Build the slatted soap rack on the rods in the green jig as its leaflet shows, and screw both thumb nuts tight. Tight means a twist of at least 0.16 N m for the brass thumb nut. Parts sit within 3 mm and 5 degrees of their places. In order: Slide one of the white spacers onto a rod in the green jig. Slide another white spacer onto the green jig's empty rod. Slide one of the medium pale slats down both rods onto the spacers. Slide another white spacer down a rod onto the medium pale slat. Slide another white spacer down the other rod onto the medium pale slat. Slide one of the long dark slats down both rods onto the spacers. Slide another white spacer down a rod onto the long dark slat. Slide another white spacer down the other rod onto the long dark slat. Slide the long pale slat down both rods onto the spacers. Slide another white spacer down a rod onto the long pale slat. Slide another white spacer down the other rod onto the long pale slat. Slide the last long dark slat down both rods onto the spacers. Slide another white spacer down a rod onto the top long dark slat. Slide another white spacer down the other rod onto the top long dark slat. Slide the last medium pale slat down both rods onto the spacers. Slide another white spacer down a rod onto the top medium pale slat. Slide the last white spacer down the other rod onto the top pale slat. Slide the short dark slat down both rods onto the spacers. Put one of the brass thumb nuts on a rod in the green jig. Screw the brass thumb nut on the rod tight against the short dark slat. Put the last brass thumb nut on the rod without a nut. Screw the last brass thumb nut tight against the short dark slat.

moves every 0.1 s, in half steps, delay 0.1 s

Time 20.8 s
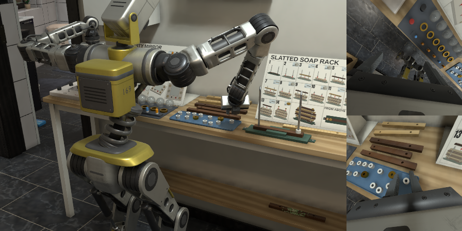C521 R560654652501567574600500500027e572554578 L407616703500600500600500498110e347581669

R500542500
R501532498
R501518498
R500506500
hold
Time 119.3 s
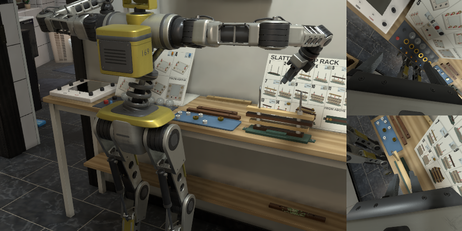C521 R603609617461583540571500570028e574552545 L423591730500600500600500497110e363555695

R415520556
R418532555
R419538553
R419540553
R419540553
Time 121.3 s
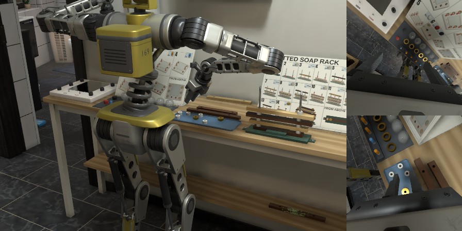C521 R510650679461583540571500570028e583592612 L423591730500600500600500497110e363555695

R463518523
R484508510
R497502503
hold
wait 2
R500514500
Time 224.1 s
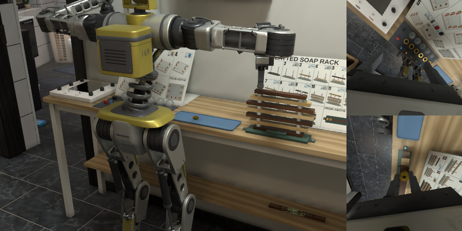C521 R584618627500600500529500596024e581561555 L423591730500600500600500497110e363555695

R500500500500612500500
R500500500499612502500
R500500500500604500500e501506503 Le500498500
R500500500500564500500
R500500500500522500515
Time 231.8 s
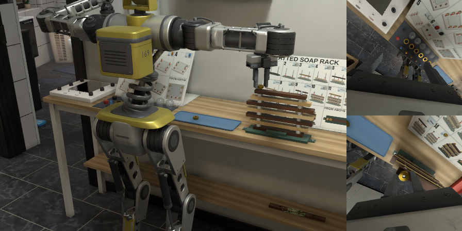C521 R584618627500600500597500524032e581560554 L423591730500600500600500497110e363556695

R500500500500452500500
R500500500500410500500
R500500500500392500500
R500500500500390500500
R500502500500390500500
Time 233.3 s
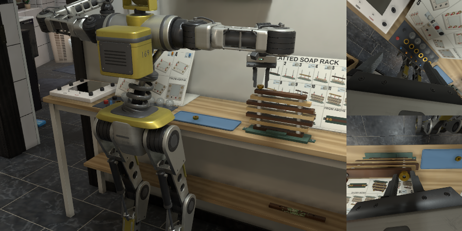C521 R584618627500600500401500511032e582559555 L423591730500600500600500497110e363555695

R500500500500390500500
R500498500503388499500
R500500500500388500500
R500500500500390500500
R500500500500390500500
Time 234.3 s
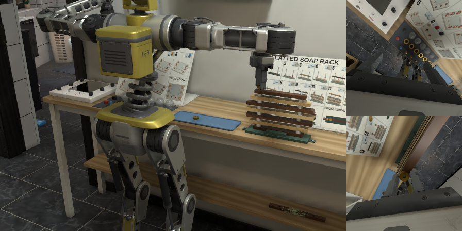C521 R584618627500600500541500409032e582560555 L423591730500600500600500497110e363555695

R500500500501398498500
R500502500500436500500
hold
R500500500500496500500
hold
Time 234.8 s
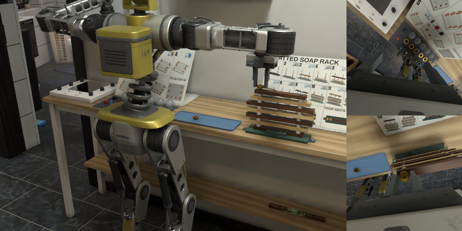C521 R584618627499600500586501449032e582560555 L423591730500600500600500497110e363555695

hold
R500500500500502500488
hold
hold
hold
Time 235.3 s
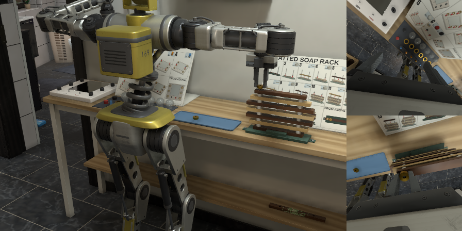C521 R584618627500600500586500449025e582560555 L423591730500600500600500497110e363555695

R500500500500508500495
R500500500500546500500
R500500500500588500500
R500500500500608500500
R500500500500612500500
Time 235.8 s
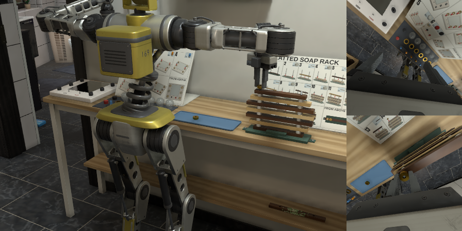C521 R584619627500600500546500411024e581560555 L423591730500600500600500497110e363555695

R500500500500612500500
R500500500500610500500
R500500500500610500500
R500500500500612500500
R500500500499612502500e501504503
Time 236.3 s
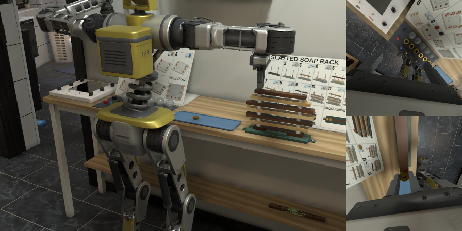C521 R584619627500600501454500411024e581559555 L423591730500600500600500497110e363555695

R500500500499612502500
R500500500500612500500
R500500500499612502500
R500500500499610502500
R500500500500610500500
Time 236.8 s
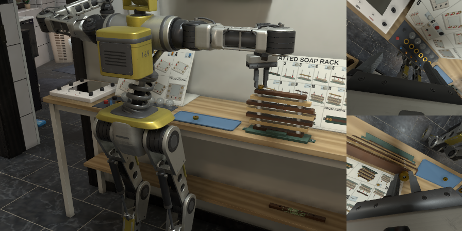C521 R584619627500600500400500497024e581559555 L423591730500600500600500497110e363555695

R500500500499612502500e502506501 Le500498500
R500500500499612502500
R500500500500612500500
R500500500500612500500
R500500500500612500500
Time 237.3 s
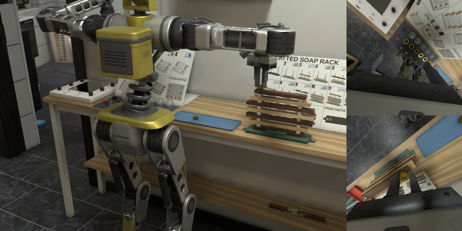C521 R584619627500600500448500586024e581560555 L423591730500600500600500497110e363555695

R500500500500612500500
R500500500500610500500
R500500500499610502500
R500500500499612502500
R500500500500612500500e500506500 Le500498500
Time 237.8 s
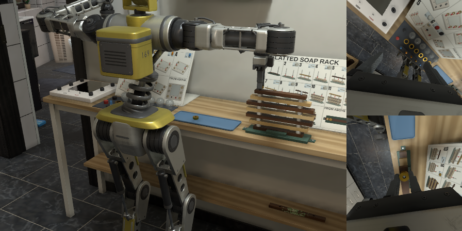C521 R584619627500600500549500587024e581559555 L423591730500600500600500497110e363555695

R500500500500612500500
R500500500500604500500
R500500500500564500500
R500500500499522502514
R500500500499504502508
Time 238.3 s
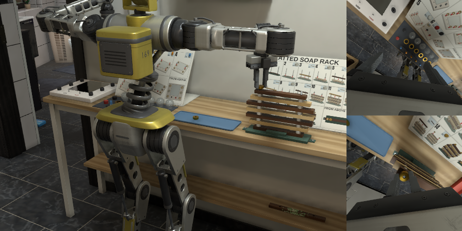C521 R584619627500600500597500524038e581560555 L423591730500600500600500497110e363555695

hold
hold
R500500500500492500500
R500500500501452498500
R500500500501410498500
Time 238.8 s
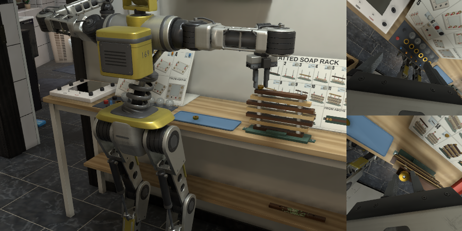C521 R584619627499600500595500530032e582560555 L423591730500600500600500497110e363555695

R500500500500392500500
R500500500500390500500
R500500500500390500500
R500500500500388500500
R500500500500388500500e500506500 Le500498500
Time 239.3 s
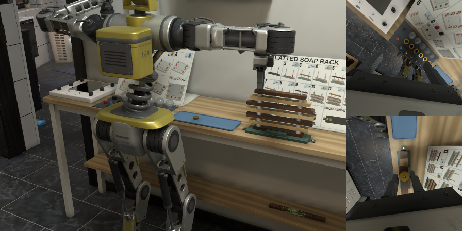C521 R584619627500600500524500597032e581559555 L423591730500600500600500497110e363555695

R500498500500390500500
R500498500500390500500
R500502500500388500500
R500502500500388500500
R500500500500390500500
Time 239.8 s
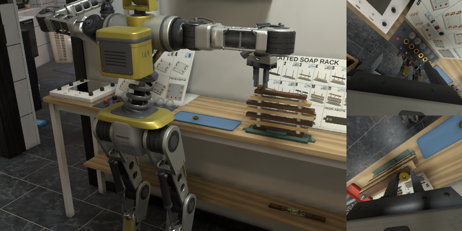C521 R584619627500600500420500561032e582559555 L423591730500600500600500497110e363555695

R500500500500390500500
R500500500500388500500
R500500500500388500500
R500500500500390500500e500506500 Le500498500
R500500500500390500500
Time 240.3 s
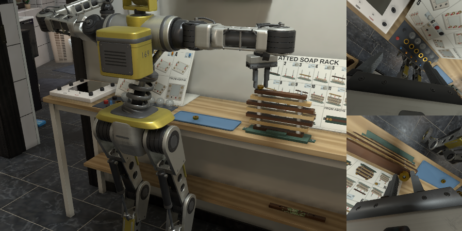C521 R584619627500600500408499461032e582560555 L423591730500600500600500497110e363555695

R502498501502388501500
R500500500500388500500
R500500500501390498500
R500500500500388500500
R500500500500388500500
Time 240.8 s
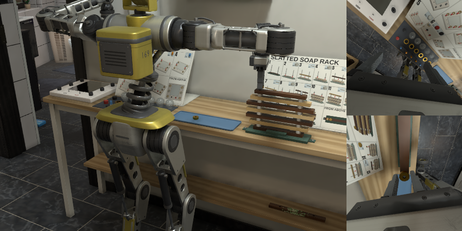C521 R584619627500600500489500401032e582559555 L423591730500600500600500497110e363555695

R500500500500390500500
R500500500502390501500
R500500500502388501500e499506497 Le499500502
R500500500500396500500
R500500500501436498500
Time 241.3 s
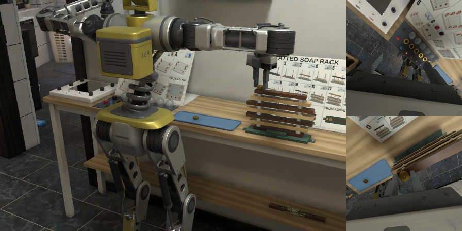C521 R584619627499600500574501433032e582560555 L423591730500600500600500497110e363555695

R500500500500478500500
hold
R500500500
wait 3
R498500499
hold
hold
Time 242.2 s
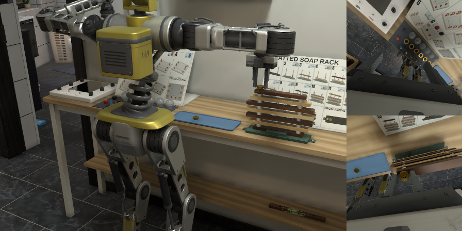C521 R584619627500600500586500448032e582560555 L423591730500600500600500497110e363555695

hold
R500500500500500500488
hold
R500500500
hold
R500500500500526500495
R500500500500570500500
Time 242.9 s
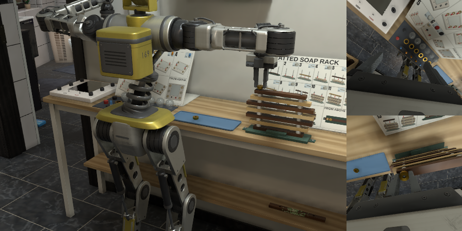C521 R584619627500600500585500448025e581560555 L423591730500600500600500497110e363555695

R500500500500600500500
R500500500500610500500
R500500500500610500500
R500500500500610500500
R500500500500612500500
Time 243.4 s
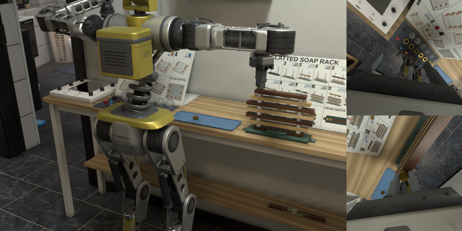C521 R584619627500600500515500401024e581559555 L423591730500600500600500497110e363555695

R501500498500612500500
R501500498499610502500
R501500498499610502500e502504501
R501500498497612501500
R501500498497612501500
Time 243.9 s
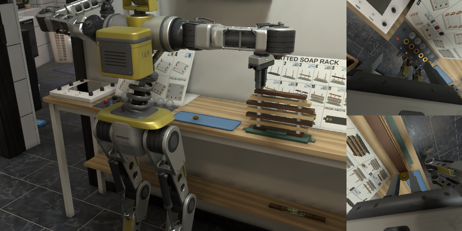C521 R584619627500600501422500438024e581559554 L423591730500600500600500497110e363555695

R499500497500612500500
R499500497500612500500
R499500497499610502500
R499500497499610502500
R499500497499612502500e500508500 Le499500502
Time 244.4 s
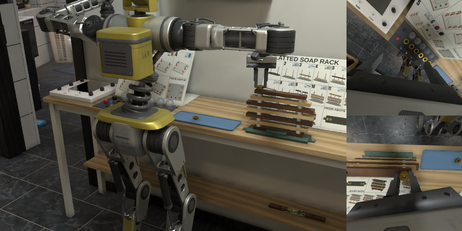C521 R584619627500600501407500538024e581559555 L423591730500600500600500497110e363555695

R499500497499612502500
R498500499499610502500
R498500499499610502500
R498500499499612502500
R498500499499612502500
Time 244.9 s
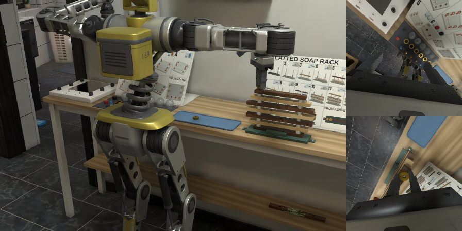C521 R584619627500600500487500599024e582560555 L423591730500600500600500497110e363555695

R498500499500610500500
R498500499500610500500
R498500499499612502500
R498500499500612500500
R498500499500586500500
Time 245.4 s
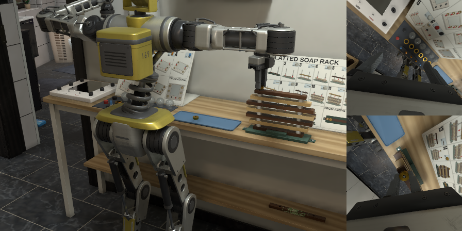C521 R584619627500600500580500560024e582559555 L423591730500600500600500497110e363555695

R498500499500540500500
R500500500500510500515
R500500500500500500508
hold
R500500500
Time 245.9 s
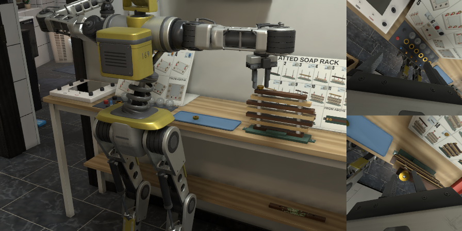C521 R584619627500600500597500524039e581559555 L423591730500600500600500497110e363555695

hold
hold
hold
hold
R500500500500474500500
R500500500500430500500e500508500 Le499500502
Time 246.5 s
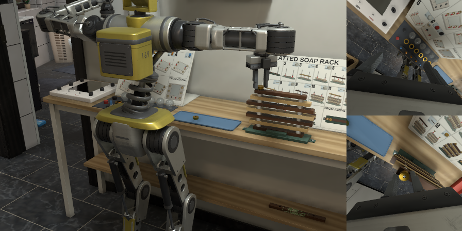C521 R584619627500600500596500527032e581559555 L423591730500600500600500497110e363555695

R500500500500398500500
R499500502502388501500
R500500500499388502500
R500500500500388500500
R500500500500388500500
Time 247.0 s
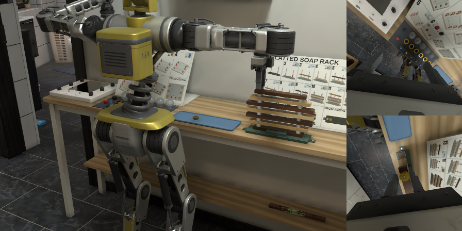C521 R584619627500600500532500595032e581560555 L423591730500600500600500497110e363555695

R500500500500388500500
R500500500500388500500
R500500500500388500500
R500500500500386500500
R500500500500386500500
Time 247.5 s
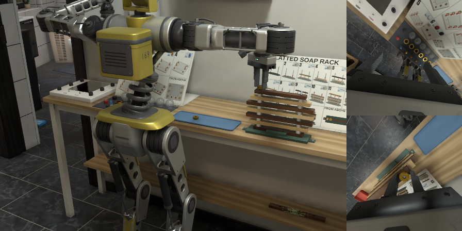C521 R584619627500600500441500581032e581559555 L423591730500600500600500497110e363555695

R500500500500388500500e498506499 Le499500502
R500502500500388500500
R500500500502388501500
R500500500500388500500
R500500500501388498500
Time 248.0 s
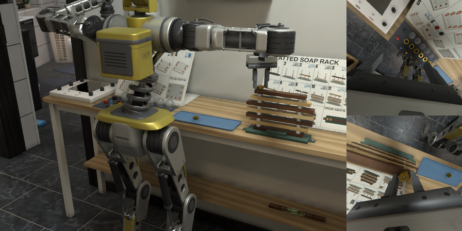C521 R584619627499600500401499487032e581560555 L423591730500600500600500497110e363555695

R500500500500386500500
R500500500500386500500
R500500500500388500500
R500500500500388500500
R500500500500388500500e498506499 Le499500502
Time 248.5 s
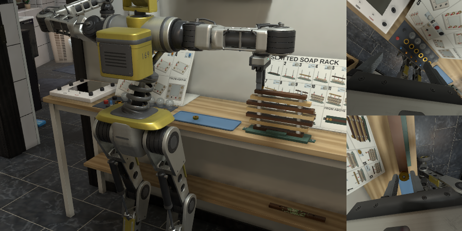C521 R584619627500600500475500403032e582559555 L423591730500600500600500497110e363555695

R500500500502414501500
R500500500502458501500
hold
hold
R502500501500500500488
